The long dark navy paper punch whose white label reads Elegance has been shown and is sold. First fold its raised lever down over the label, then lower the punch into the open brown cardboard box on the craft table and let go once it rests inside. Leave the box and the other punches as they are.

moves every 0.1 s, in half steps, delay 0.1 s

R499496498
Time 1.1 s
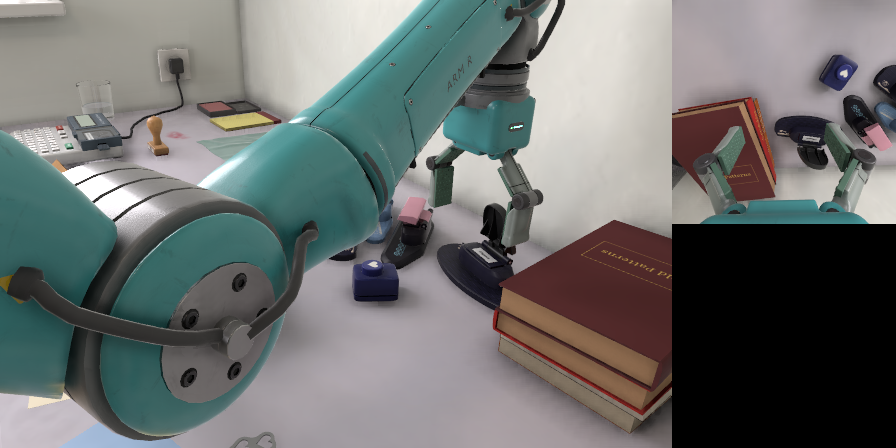C525 R532560381500600500449500586096

R500492500502496499500
R501486502504490495500
R503478505505478493500
R506472511505464493500
R509470513502448492500
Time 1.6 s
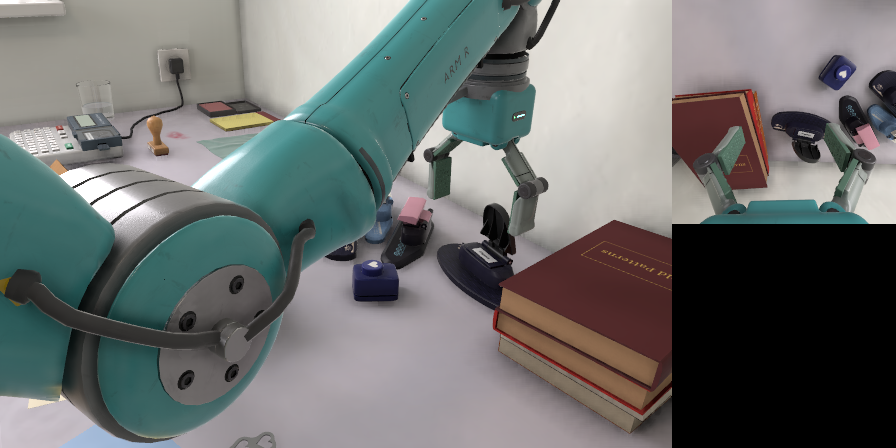C525 R533557382503600503439500579096

R513472516500436491500
R515474519495430491500
R513480520492426493500
R513484520492424493500
R515488519493424492500
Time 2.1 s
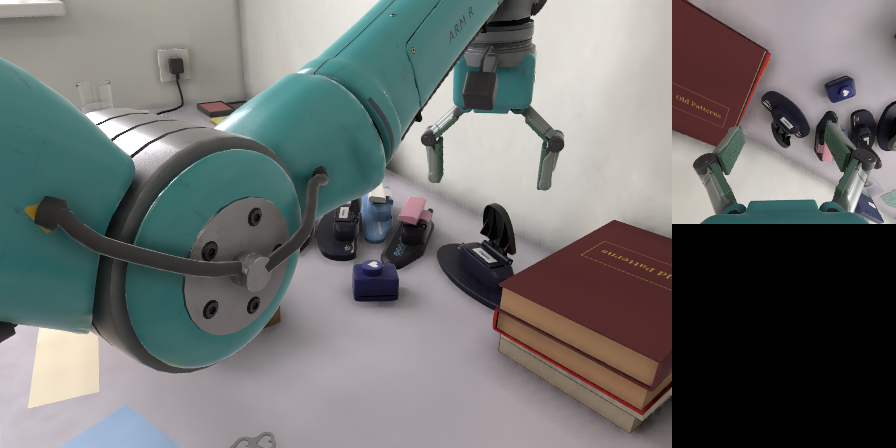C525 R537551387508600503404507527096

R515488519493424492500
R513492520493424492500
R514494522494426489500
R513496520494426489500
R513494520494424489500
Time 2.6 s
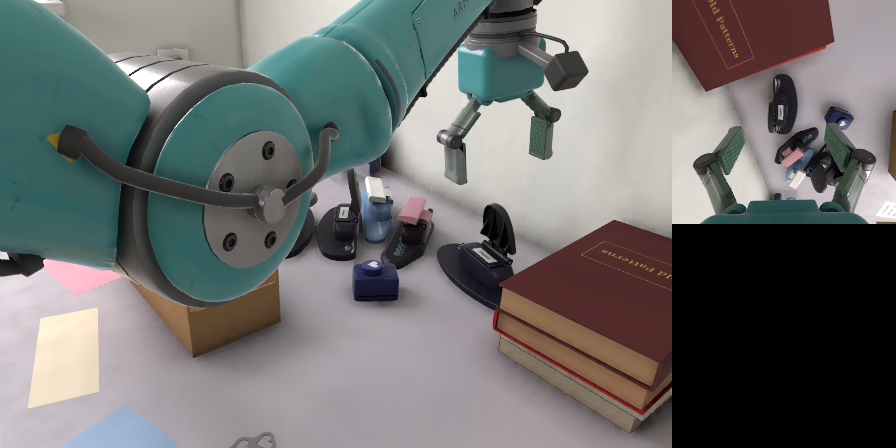C525 R541550393513599504411514456096

R515494519492424489500
R515496519491426487500
R514500522489426488500
R514500522489426488500
R515500519489426488500
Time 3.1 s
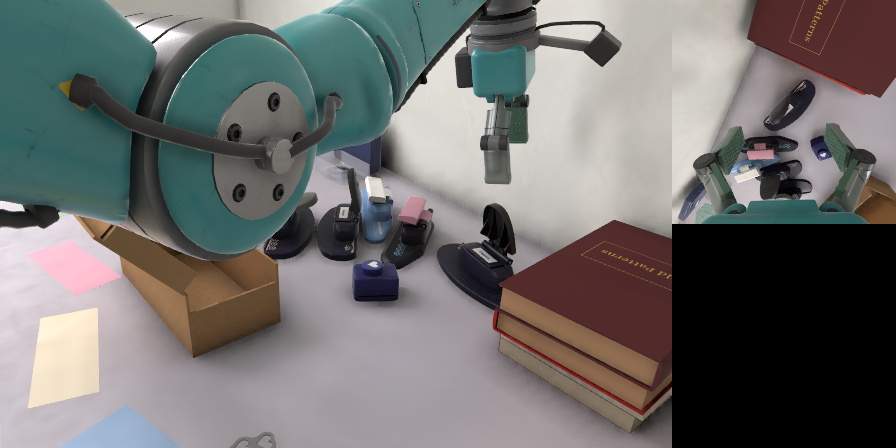C525 R545550400519598506464513408096

R514502517486430487500
R512502518487434489500
R510500515490446490500
R509502509493460490500
R503500505494472494500
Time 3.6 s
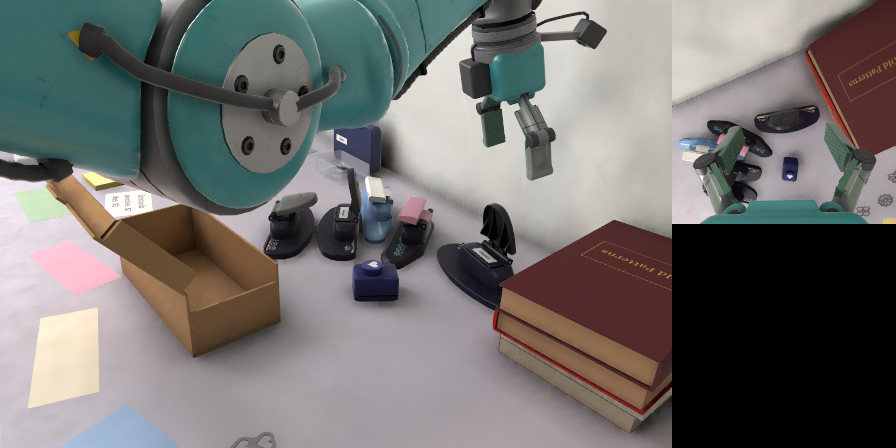C525 R549551405525596508523502403096

R501498502498484496500
R500498500
R499498498500498500500
hold
hold
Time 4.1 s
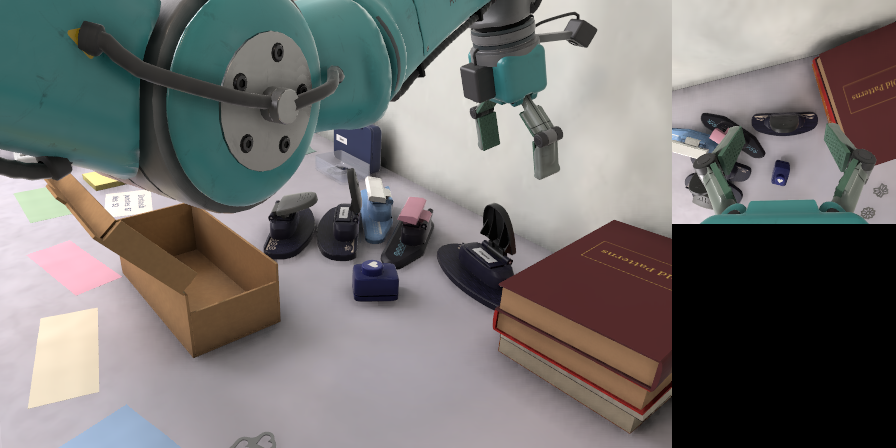C525 R549552406526596509534500406096

hold
hold
hold
R498496496
R498494496
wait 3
R501502497500500500460
R502508499500500500460
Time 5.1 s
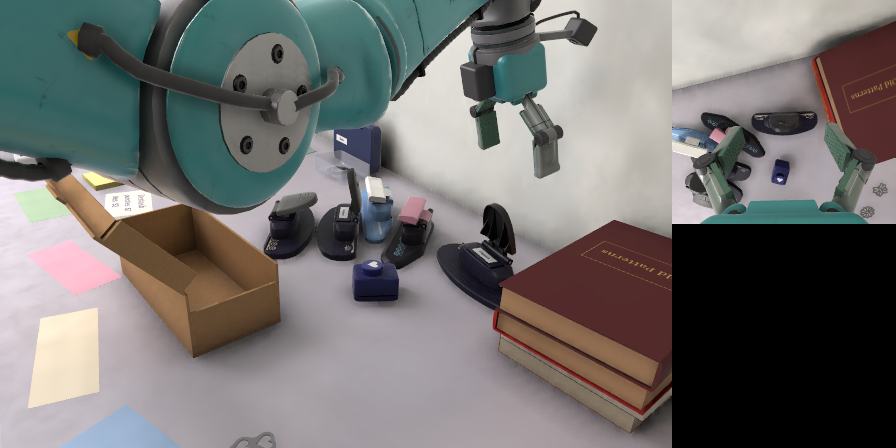C525 R549551405526596509533500406096

R504514498500500500460
R504518500
R504520500502500499460
R504520500502500499460
R507524501500500500464
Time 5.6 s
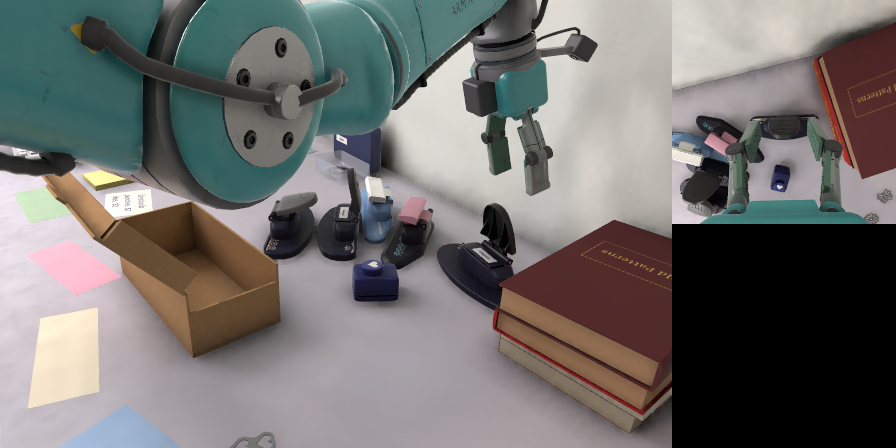C525 R550556406526596509533500406056

R507526501
R504526500
R499526498
R487516493
R474508489
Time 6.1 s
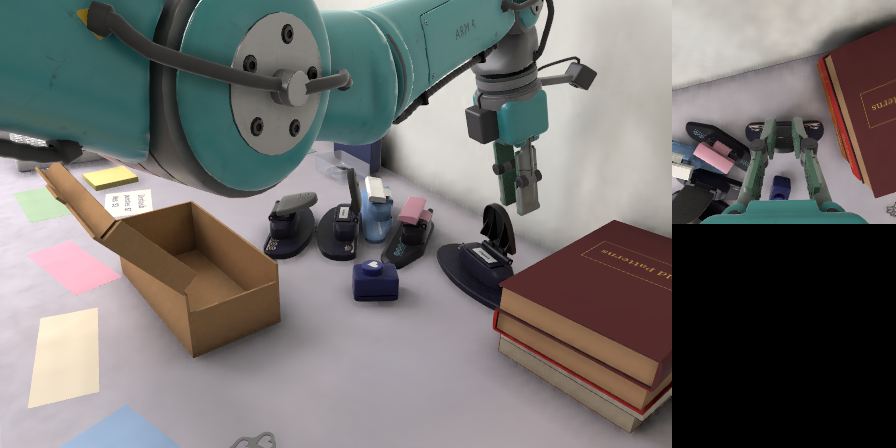C525 R552564407526596509533500406020

R466504487
R463506486
R466512487
R468516488
R475518491
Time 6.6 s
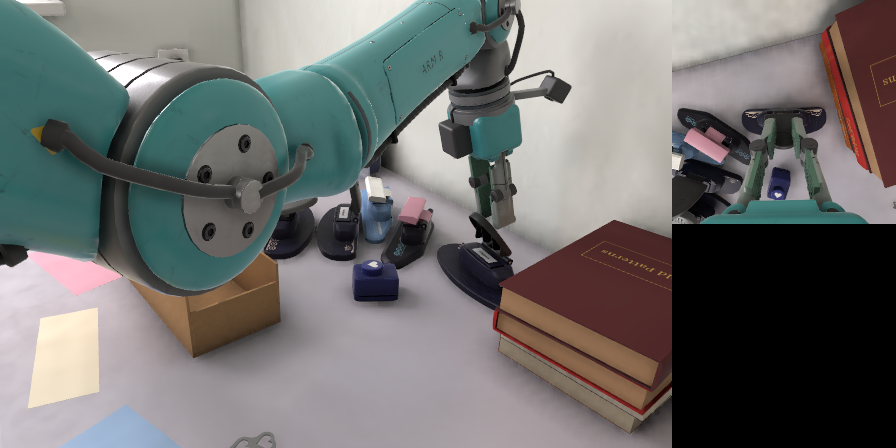C525 R544567404526596509533500406020

R482516492
R490512494
R494508497
hold
hold
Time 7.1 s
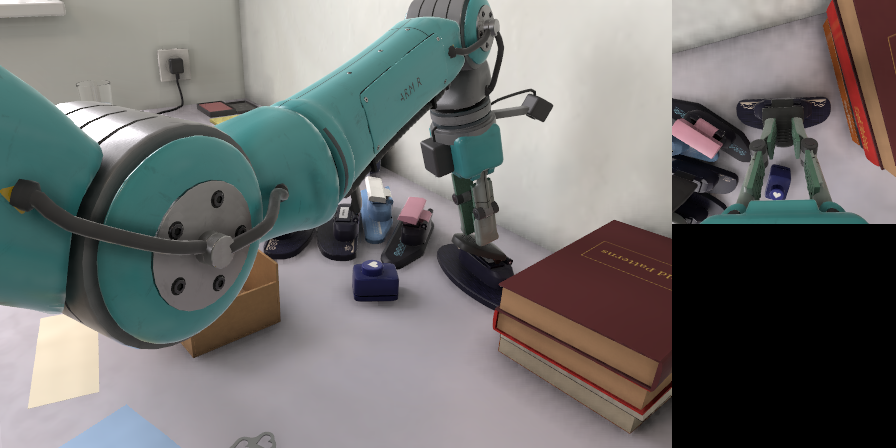C525 R539572402526596509533500406020

hold
R499494498500500500540
R502490499500500500540
R507490501500500500540
R515496503500500500540
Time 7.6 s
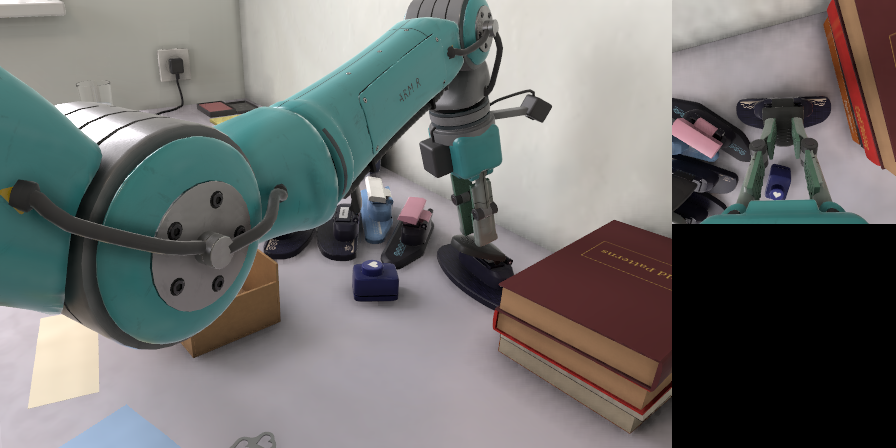C525 R539571402526596509533500406020

R521500505502500499540
R523502505502500499540
R521502505500500500530
R516500505
R507500501
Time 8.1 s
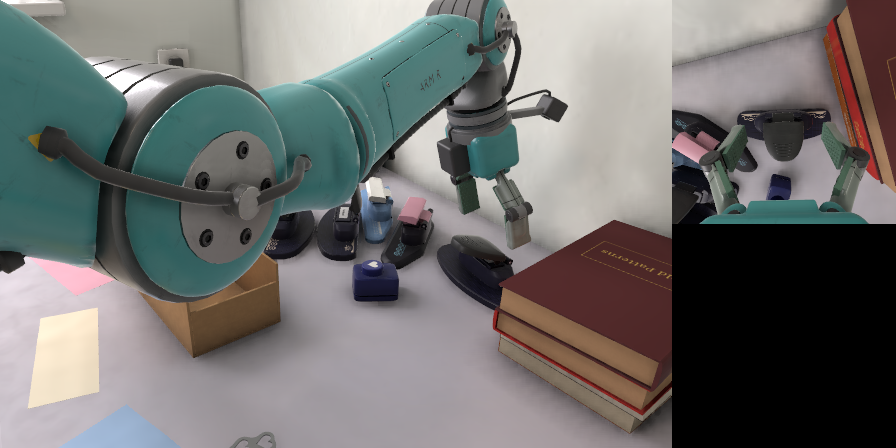C525 R545572404526596509533500406095

hold
hold
hold
hold
R499508498
R500522500
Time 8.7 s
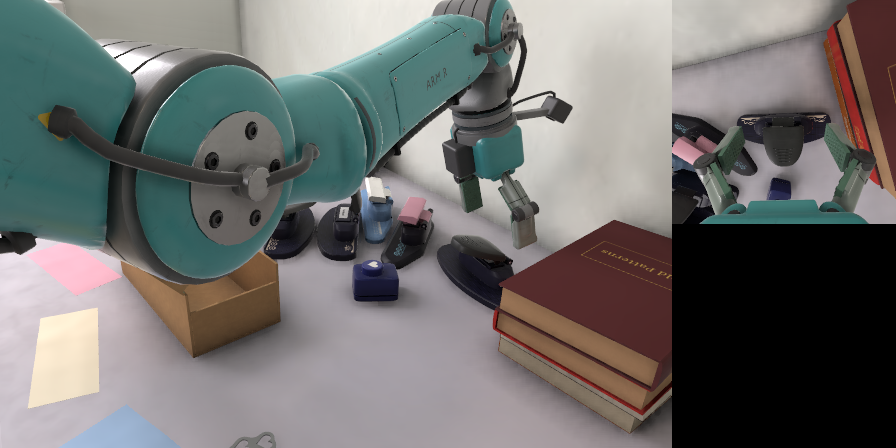C525 R546572404526596509533500406096

R498530501
R497532499
R499528498
R499522498
R499516498
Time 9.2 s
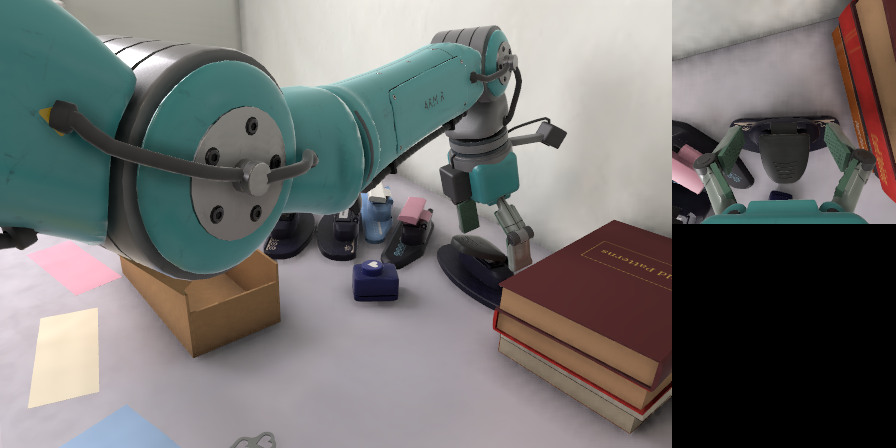C525 R546581405526596509533500406096

R498514496
R499510498
R499508498
hold
hold
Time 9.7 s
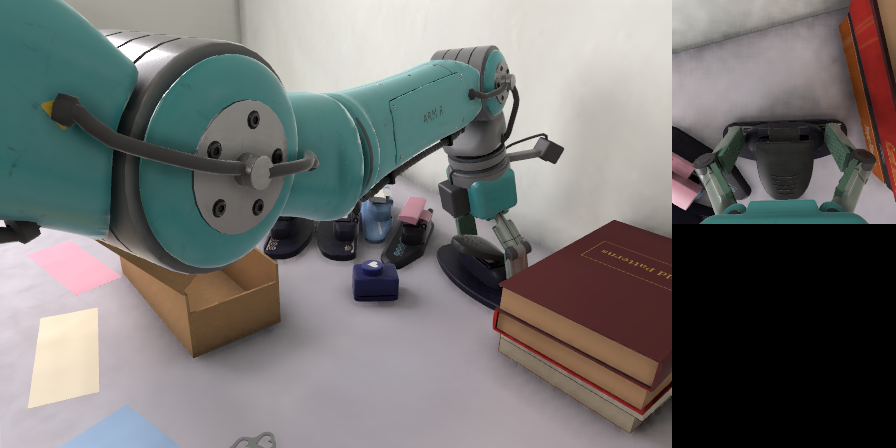C525 R546585405526596509533500406096

hold
R499498498500500500460
R499498498500500500460
R499496498500500500460
hold
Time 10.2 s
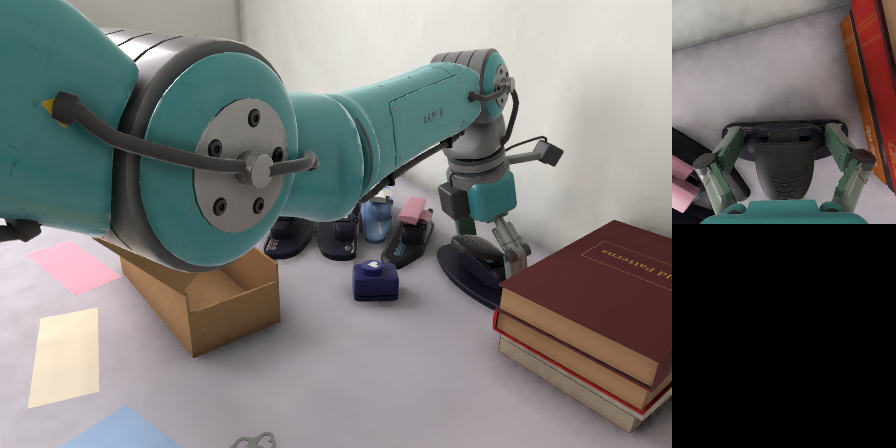C525 R546585405526596509533500406095

R499496498500500500490
R499496498500500500490
R499496498500500500490
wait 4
R498492496
R498486496
R498472496
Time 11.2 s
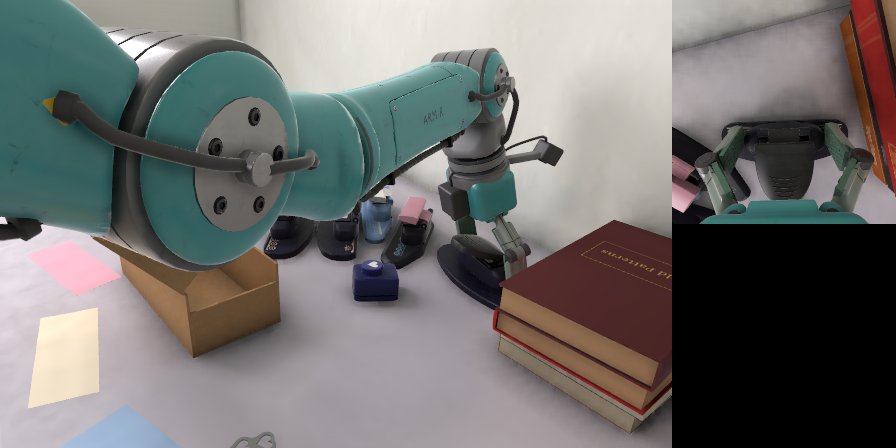C525 R546585405526596509533500406094

R496456497
R495434498
R490418499
R477410496502498499500
R461408496502496499500
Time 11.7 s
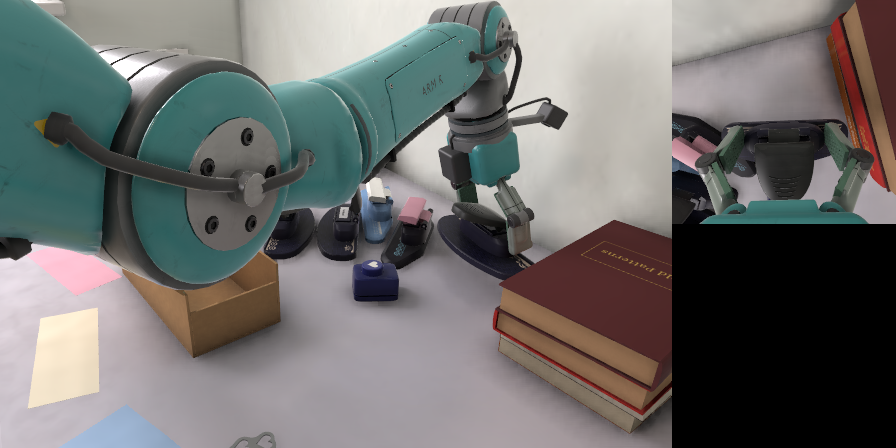C525 R545572405526596509533500406094

R442416493500494500500
R424426494499492498500
R407440492501490497500
R397454490501490497500
R390472489500490500500
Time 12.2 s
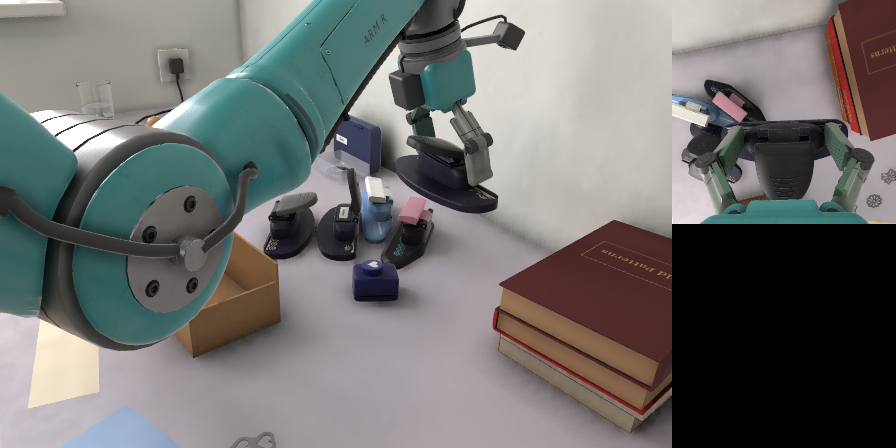C525 R528551403528595513540501408094

R385484490500488500500
R383492491501488497500
R381498490501488497500
R381500490501488497500
R385502490501488497500
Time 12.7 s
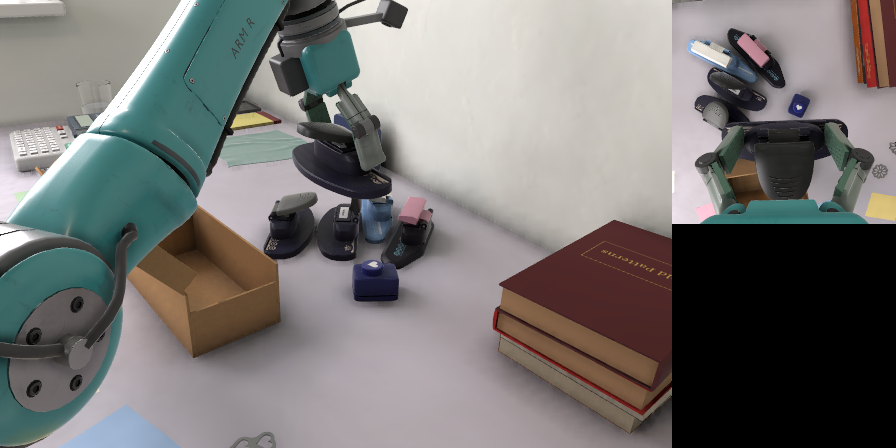C525 R497548400529594517549501413094

R392508490501490497500
R401518490501490497500
R411530491501490497500
R423538492500492500500
R434538492500494500500
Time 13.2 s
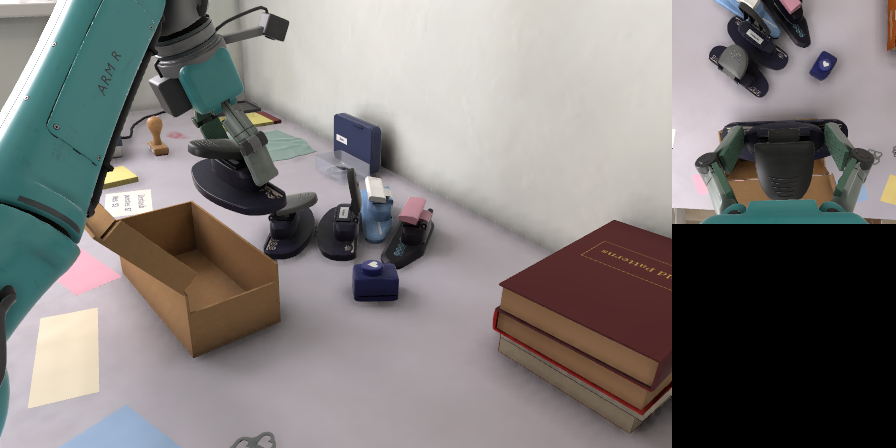C525 R469552398530593521558500418094

R447534495502496499500
R461524496502496499500
R477514495
R489504497500498500500
hold
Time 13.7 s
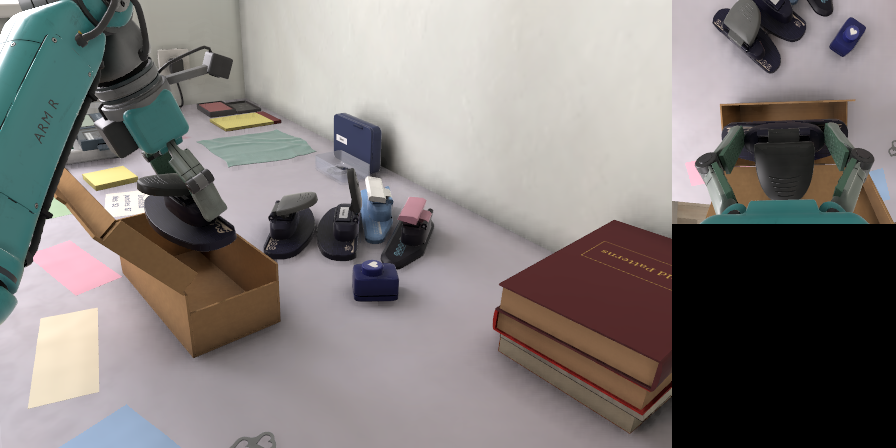C525 R456561397530593523561500421094

hold
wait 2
R498500501500500500505
R497508504500502500500
R498524505
R499538503
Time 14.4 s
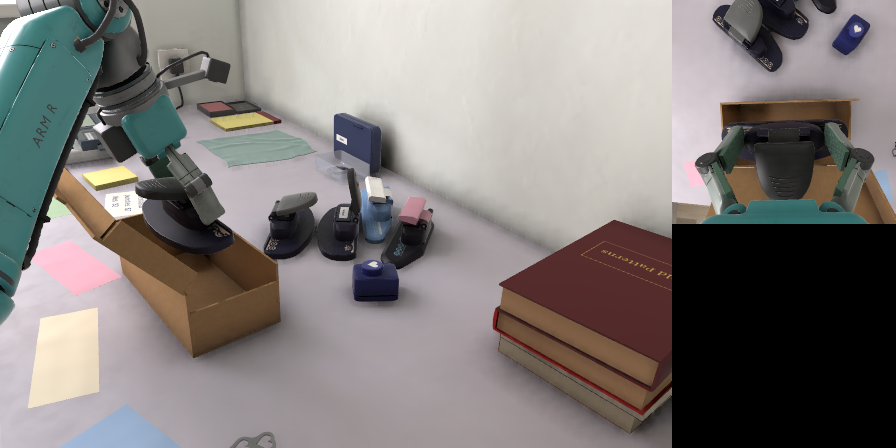C525 R456562398530593523561500421094

R500550500
R499556498
R498554496
R498546496
R499532498
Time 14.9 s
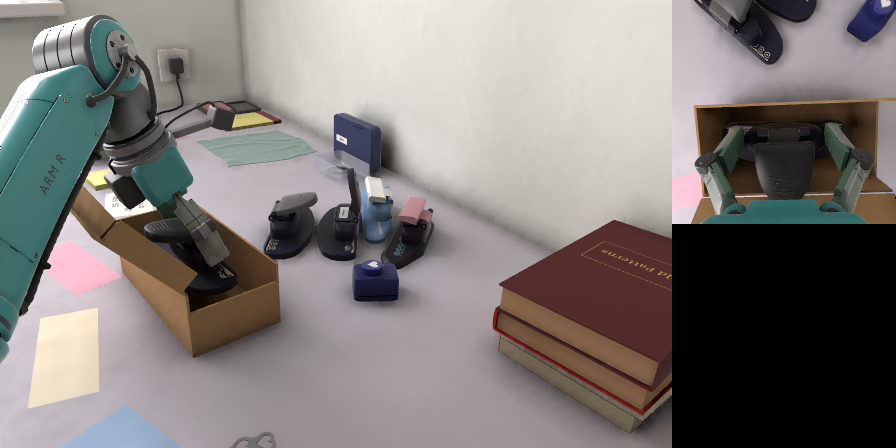C525 R456577399530593522561500420094

R499520498
R500510496
R501506497
hold
hold
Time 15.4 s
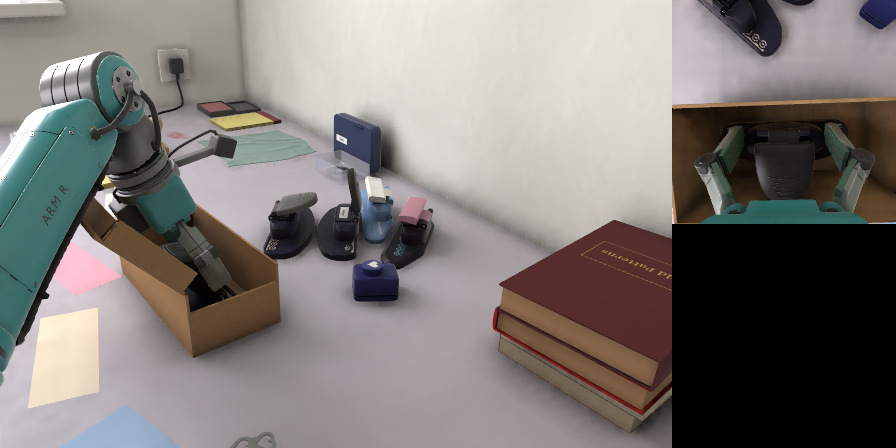C525 R456583398530593523561500421094

hold
R498498496500500500514
hold
hold
R499496498
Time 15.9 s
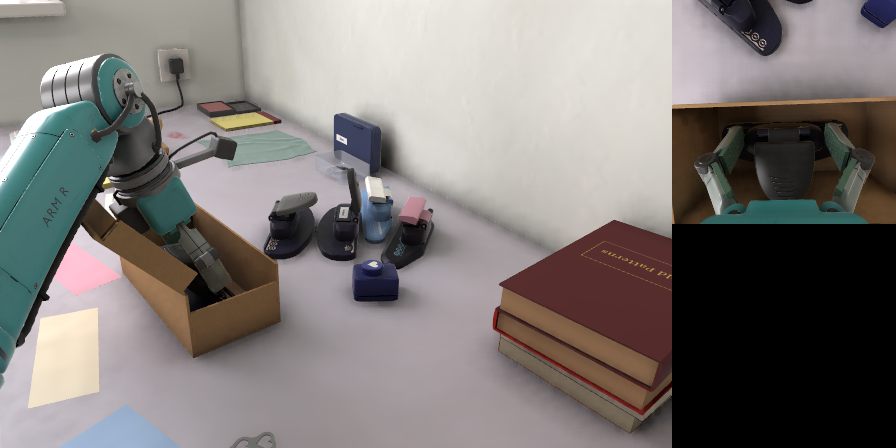C525 R456584398530593523561500421095

hold
hold
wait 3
R499492498
R499486498
R499478498
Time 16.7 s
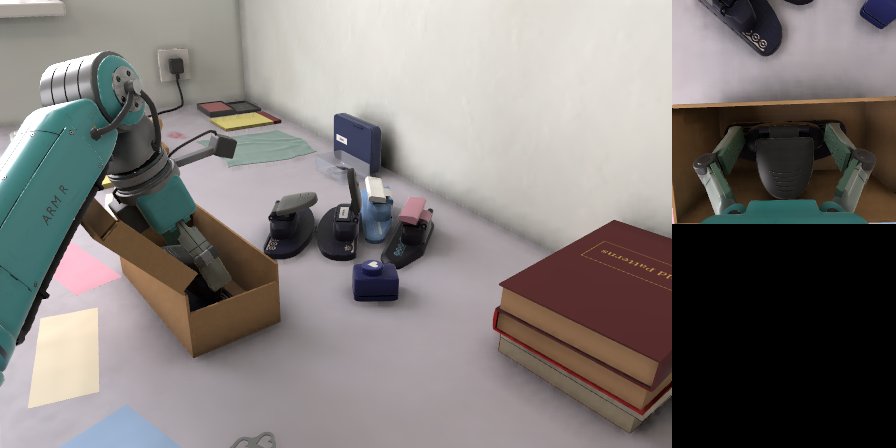C525 R456583398530593523561500421096

R499468498
R499450498
R499436498
R499426498
R500424496
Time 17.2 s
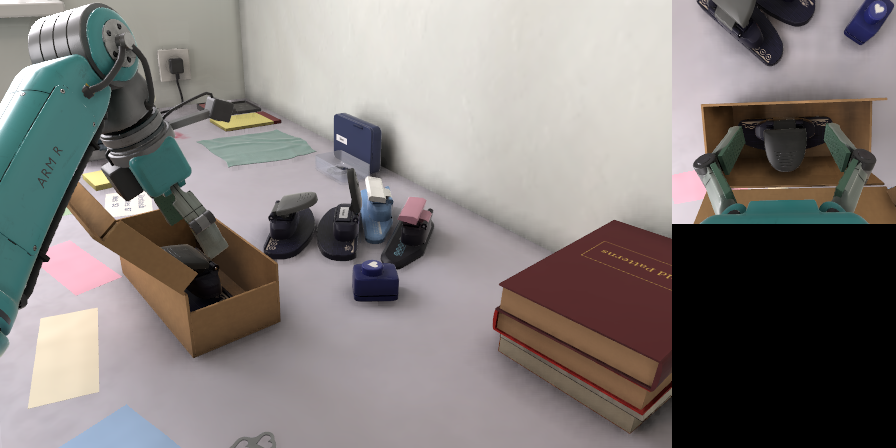C525 R456571398530593523561500421096

R501422497
R499428498
R499440498
R498456496
R499474498
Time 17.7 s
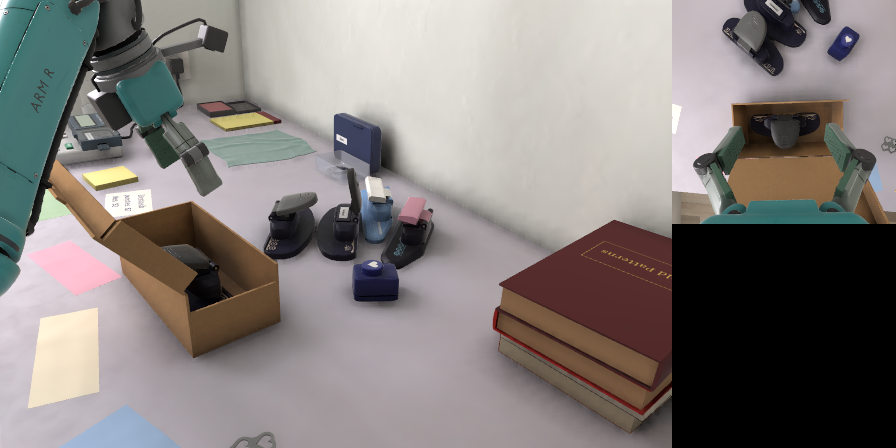C525 R456553398530593523561500421096

hold
hold
hold
hold
hold
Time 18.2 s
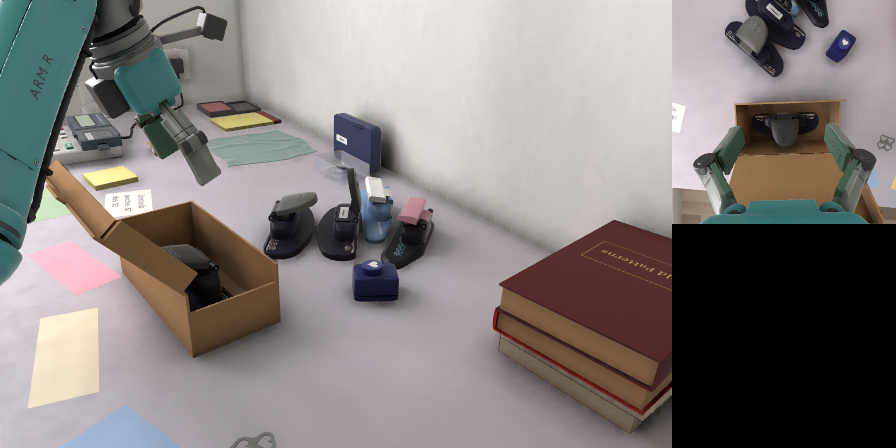C525 R456551398530593523561500421096

hold
hold
hold
hold
hold
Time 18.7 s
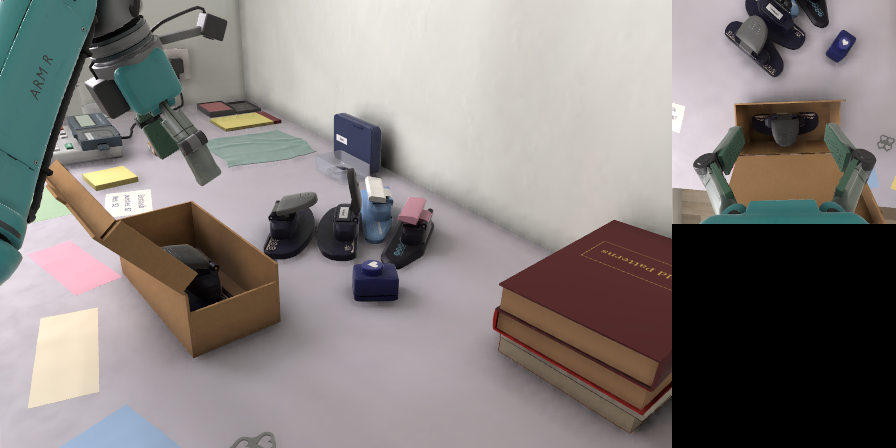C525 R456551398530593523561500421096

done
